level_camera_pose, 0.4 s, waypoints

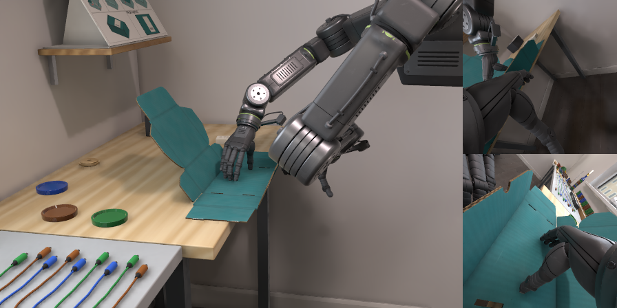R 17 429 1325, -7 100 0, -43 -3 -90, 81, tips 13 -11 103, 18 89 104, 4 90 105, -10 90 102, -23 87 86. L 181 446 1245, -8 99 12, 52 14 -84, 81, tips 13 31 89, 18 -110 90, 4 -110 91, -11 -111 88, -25 -103 72. Base. Camera 1221, -1 28 96, 100 3 0
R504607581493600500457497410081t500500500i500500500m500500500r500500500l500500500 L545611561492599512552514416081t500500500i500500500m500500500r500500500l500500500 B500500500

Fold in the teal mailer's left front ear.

R505610581495600501457499410072t502506501m500500502l500500499 L544609542487599509549514414081t499488510i500518513m500518513r500519513l502512512
